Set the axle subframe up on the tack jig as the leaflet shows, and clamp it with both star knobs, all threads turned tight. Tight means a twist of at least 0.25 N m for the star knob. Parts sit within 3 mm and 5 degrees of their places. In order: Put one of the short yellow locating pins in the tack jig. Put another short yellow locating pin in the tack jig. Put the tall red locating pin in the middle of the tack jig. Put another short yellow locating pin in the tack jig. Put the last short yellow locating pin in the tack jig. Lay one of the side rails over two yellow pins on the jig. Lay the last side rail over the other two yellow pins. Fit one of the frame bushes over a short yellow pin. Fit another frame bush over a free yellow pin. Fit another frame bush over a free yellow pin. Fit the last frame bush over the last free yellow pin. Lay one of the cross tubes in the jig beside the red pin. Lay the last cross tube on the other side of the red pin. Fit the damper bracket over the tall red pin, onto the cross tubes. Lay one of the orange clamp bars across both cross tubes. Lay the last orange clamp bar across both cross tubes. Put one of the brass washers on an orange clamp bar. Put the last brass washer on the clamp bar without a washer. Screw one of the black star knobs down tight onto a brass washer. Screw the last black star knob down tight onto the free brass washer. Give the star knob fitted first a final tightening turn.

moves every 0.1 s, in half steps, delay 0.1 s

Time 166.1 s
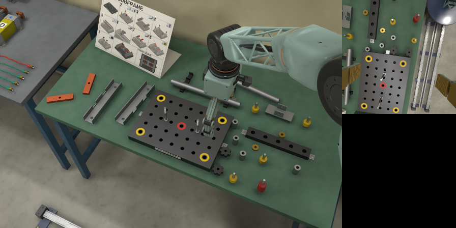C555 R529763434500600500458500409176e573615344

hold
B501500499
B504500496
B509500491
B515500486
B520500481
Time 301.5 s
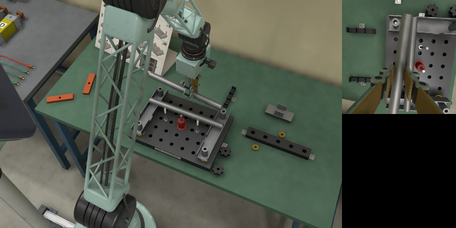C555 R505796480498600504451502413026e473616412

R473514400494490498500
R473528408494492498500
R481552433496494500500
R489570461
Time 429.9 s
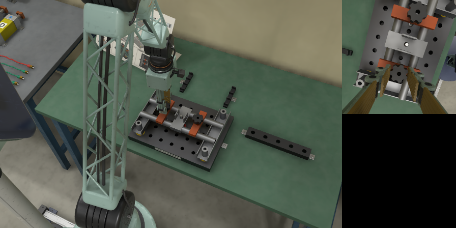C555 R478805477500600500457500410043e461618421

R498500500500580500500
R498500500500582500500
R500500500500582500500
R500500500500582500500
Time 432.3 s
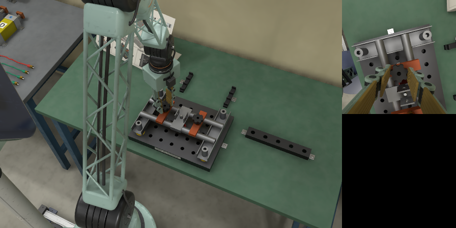C555 R478805477500600500579500562043e461618421

R502500498500582500500
R500500498500582500500
R500500498500578500500
R500500498498550500500
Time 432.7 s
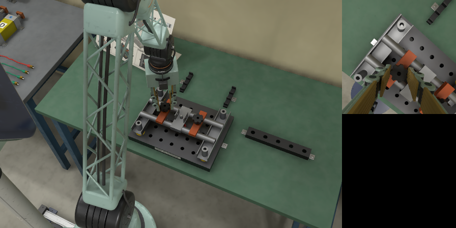C555 R478805477500600500600500506043e461618421

R500500498500520500500
hold
hold
R500500498498498500513
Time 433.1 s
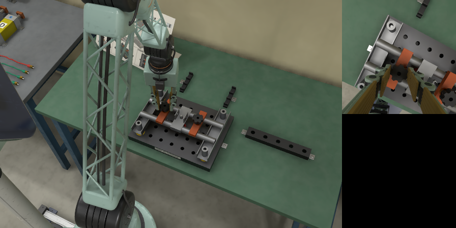C555 R478805477500600500599500490043e461618421

hold
hold
R500498500500500500500
R500500502500496500500
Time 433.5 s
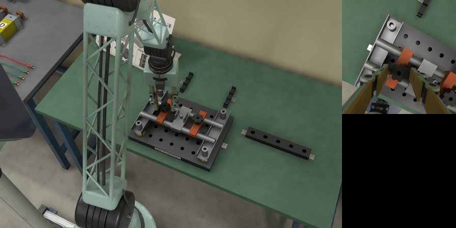C555 R478805477500600500599500490057e461618421

R500500500500470500500
R500500500500438500500
R500500500500420500500
R500500500500418500500
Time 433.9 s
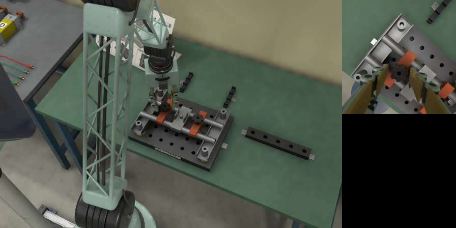C555 R478805477500600500598500520057e461618421

R500500500500418500500
R500500500500418500500
R500500500500420500500
R500500500500420500500
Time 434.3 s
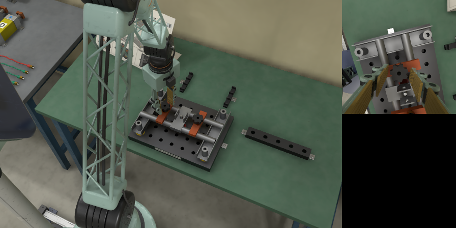C555 R478805477500600500568500573057e461618421

R500500500500420500500
R500500500500418500500
R500500500500418500500
R500500500500420500500
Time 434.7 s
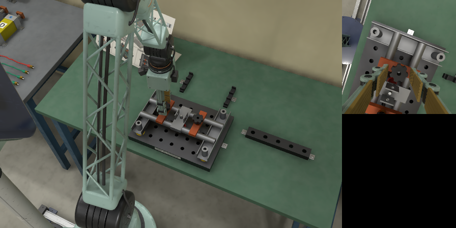C555 R478805477500600500514500599057e461618421

R500500502498420500500
R500500500498418500500
R500500500500418500500
R500500498500420500500
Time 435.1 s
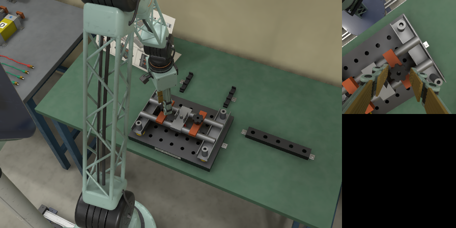C555 R478805477500600500454500589057e461618421

R500500500500420500500
R500500500500420500500
R502500500500420500500
R500500500500418500500
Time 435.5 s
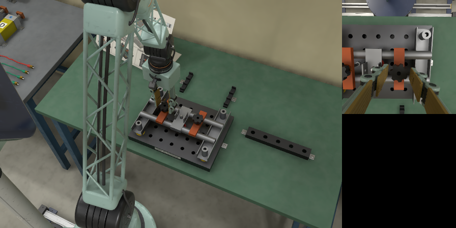C555 R478805477500600500412500547057e461618421

R500500500500418500500
R500500500500420500500
R500500500500420500500
R500500500500418500500
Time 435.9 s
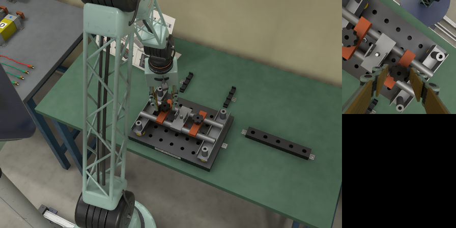C555 R478805477500600500401500488057e461618421

R500500500500418500500
R500500500500424500500
R500500500500450500500
hold
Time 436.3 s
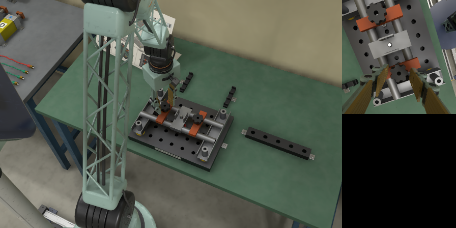C555 R478805477500600500423500436057e461618421

R500500500500498500500
R500500500500500500476
hold
hold
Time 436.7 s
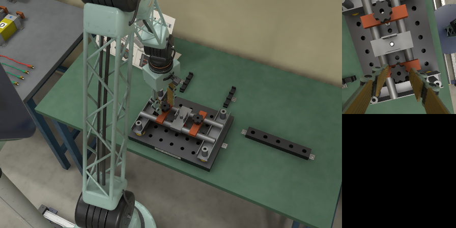C555 R478805477500600500426500433054e461618421

hold
hold
hold
R500500500500504500500
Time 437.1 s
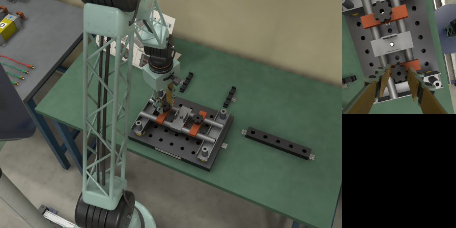C555 R478805477500600500426500433044e461618421

R500500500500532500500
R500500500500562500500
R500500500500578500500
R500500500500580500500
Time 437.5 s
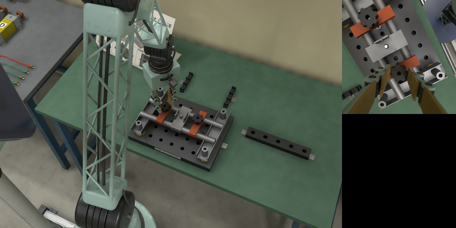C555 R478805477500600500409500459044e461618421

R500500500500580500500
R500500500500580500500
R500500500500582500500
R500500500500582500500
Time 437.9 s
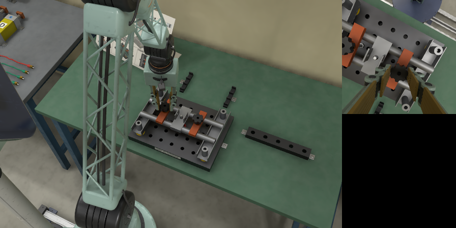C555 R478805477500600500403500525044e461618421

R500500500500580500500
R500500500500580500500
R500500500500582500500
R500500500500582500500
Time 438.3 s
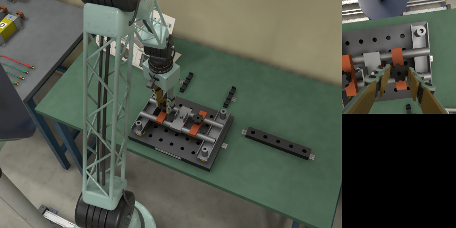C555 R478805477500600500429500570044e461618421

R500500500500582500500
R500500500500582500500
R500500500500584500500
R500500500500584500500
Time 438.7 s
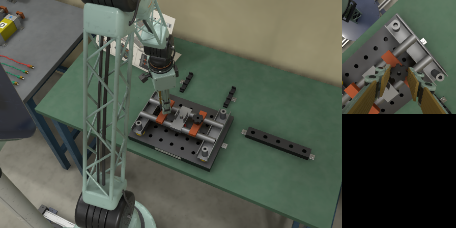C555 R478805477500600500480500598044e461618421

R500500500500584500500
R500500500500586500500
R500500500500588500500
R500500500500586500500
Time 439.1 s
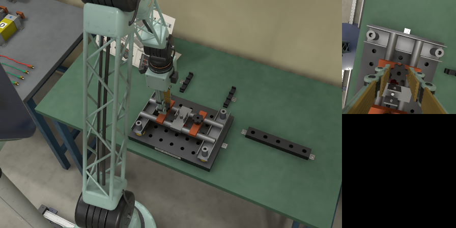C555 R478805477500600500540500592045e461618421

R500500500500582500500
R500500500500572500500
R500500500500542500500
R500500500500516500500
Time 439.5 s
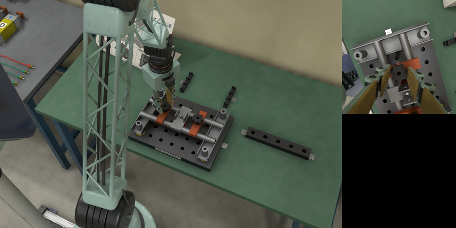C555 R478805477500600500580500560043e461618421

R500500500500510500500
hold
hold
R500500500500508500513
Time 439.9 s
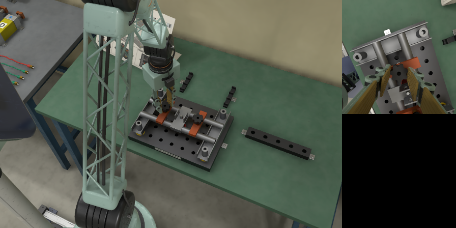C555 R478805477500600500581500559043e461618421

hold
hold
hold
hold
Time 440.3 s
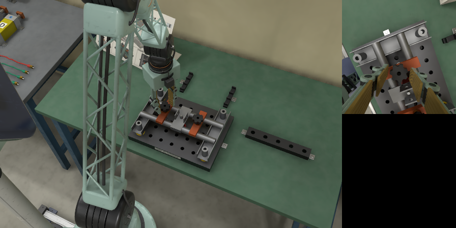C555 R478805477500600500582500557056e461618421

hold
R504480498500500500500
R510460495500494500500
R535452482500474500500
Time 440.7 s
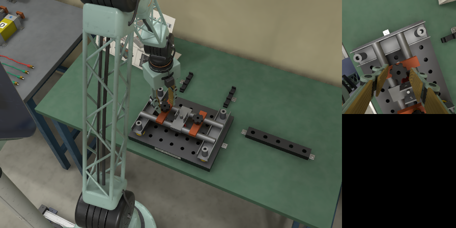C555 R479803477500600500582500557056e461618420

R562460472500454500500
R582476464500444500500
R585490460498440500500
R585504460498438498500
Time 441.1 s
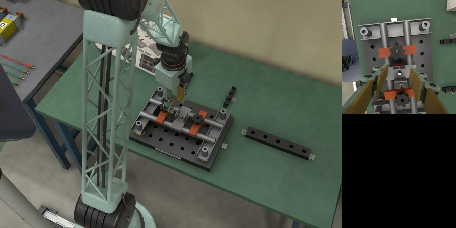C555 R492795471499600501559500581056e465613409

R585506460498438498500
R578516464498446496500
R560536474498458496500
R537546481498474496500
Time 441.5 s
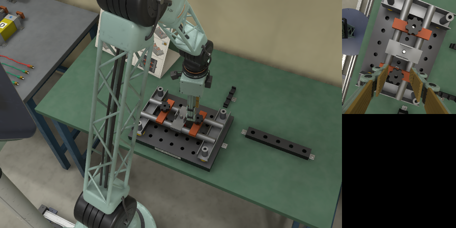C555 R509798463498600501520500598056e475614406

R517542491498488494500
R504528496498496494477
R498514500
R500504500
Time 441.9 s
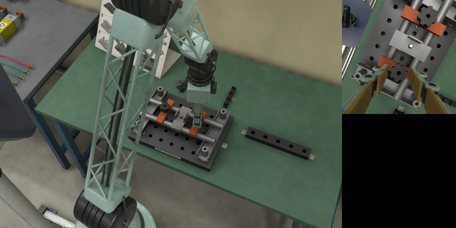C555 R512805461499600500511500599051e481618412

hold
hold
hold
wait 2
R500500500500534500500
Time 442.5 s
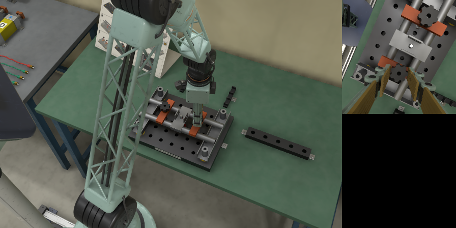C555 R512805461500600500511500599044e481618412

R500500500500568500500
R500500500500582500500
R500500500500582500500
R500500500500584500500
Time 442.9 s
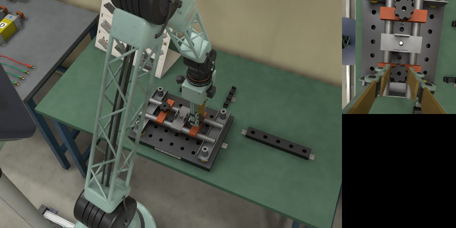C555 R512805461500600500554500584044e481618412

R500500500500584500500
R500500500500584500500
R500500500500568500500
R500500500500534500500
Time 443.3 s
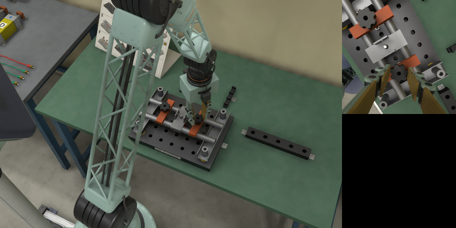C555 R512805461500600500592500540044e481618412

hold
hold
R500500500500508500513
hold
hold
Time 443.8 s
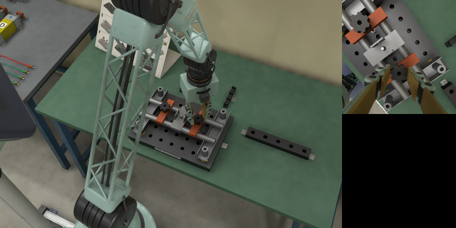C555 R512805461500600500594500535044e481618412

hold
hold
hold
hold
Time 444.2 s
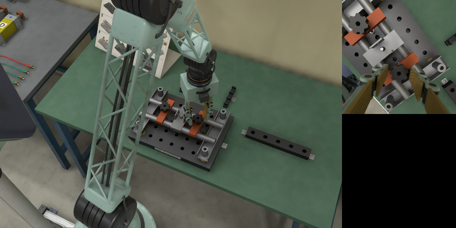C555 R512805461500600500595500532057e481618412

hold
R500484500500500500533
R500462500
R500436500
R500422500
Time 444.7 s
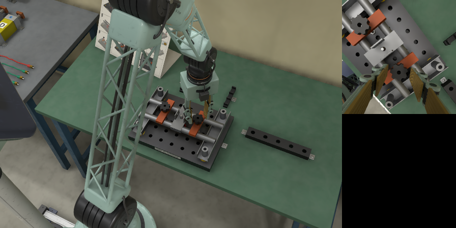C555 R512802461500600500595500531063e479617409

R500416500
R500420500
R500440502
R500460502
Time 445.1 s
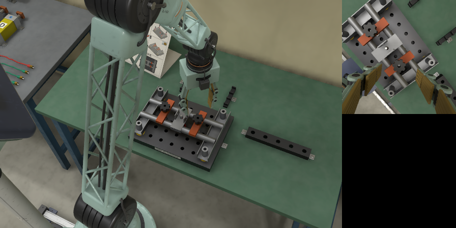C555 R512785461500600500595500531090e471610397

R502482500
R502494500
hold
hold
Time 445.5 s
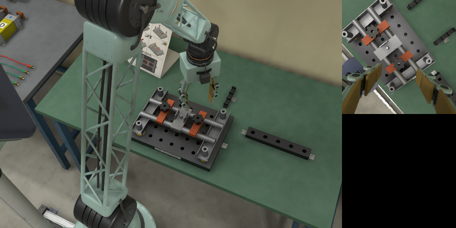C555 R512779461500600500595500531090e469608393

hold
hold
hold
hold
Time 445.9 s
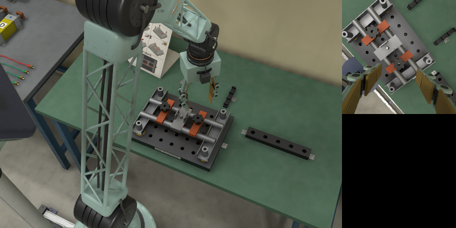C555 R512779461500600500595500531090e469609394

hold
hold
hold
hold
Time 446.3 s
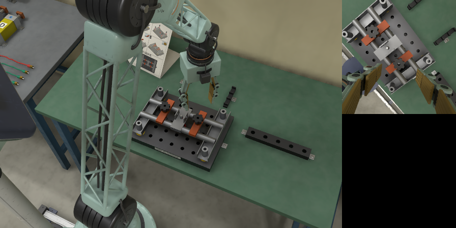C555 R512779461500600500595500531090e469609394

done
